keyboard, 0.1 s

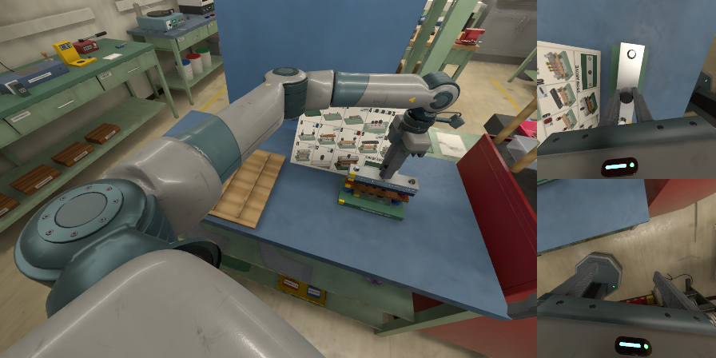R 466 405 16, 0 100 0, 74 0 -67, 128. L 375 480 456, 0 100 0, -7 0 -100, 26. Base. Head 42 48. Camera 637, 0 75 66, 100 0 0

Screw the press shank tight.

L> e12 x26
